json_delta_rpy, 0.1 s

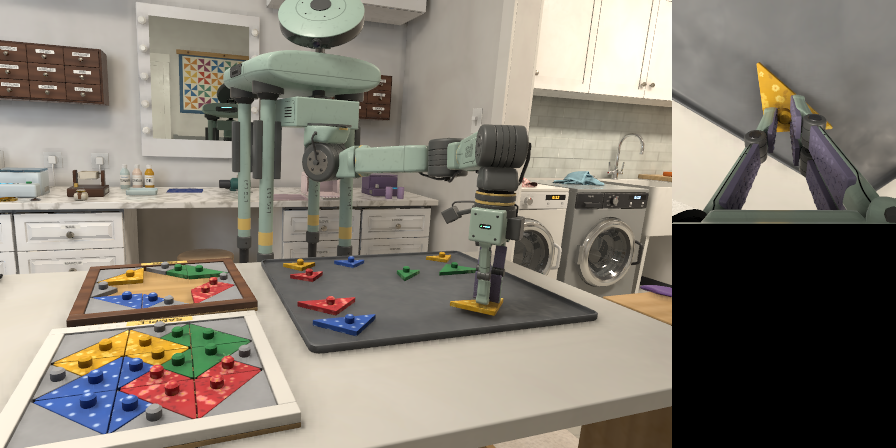R 862 -14 44, 0 1 -100, -46 89 0, 13. Base. Camera 1373 -589 293, -86 47 -19, 47 88 4

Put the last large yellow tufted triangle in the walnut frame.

{"arm": {"position": {"x": -7.9, "y": -10.2, "z": 7.8}, "rotation": {"roll": 0.0, "pitch": 0.0, "yaw": -1.5}, "grip": 0.00}}
